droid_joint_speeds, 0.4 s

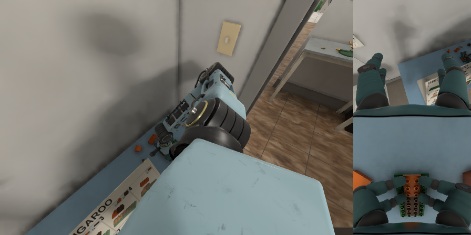R joints 31 80 -87 116 48 -47 75, 267 -347 3, 2 0 -100, 92 -38 2, 19, tips 19 -17 107, 19 18 108, -19 18 107, -19 -18 107. L joints 12 37 25 141 -104 97 -93, 424 237 437, 63 -52 -58, -63 -78 1, 112, tips 19 66 131, 19 -66 131, -19 -66 131, -19 66 131. Torso joints 756. Base. Head -67 50. Camera 83 -72 712, 25 -59 -76, -92 -39 0

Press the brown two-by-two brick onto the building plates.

[0.00, 0.01, 0.00, 0.00, 0.00, 0.00, 0.00, 0.69, 0.000, -0.018, 0.008, 0.000, 0.015, 0.008, 0.000, 0.015, 0.008, 0.000, -0.018, 0.010, 0.00, 0.00, 0.00, 0.00, 0.00, 0.00, 0.00, 0.00, 0.000, 0.000, 0.000, 0.000, 0.000, 0.000, 0.000, 0.000, 0.000, 0.000, 0.000, 0.000, 0.001, 0.000, 0.000, 0.000, 0.00, 0.00]
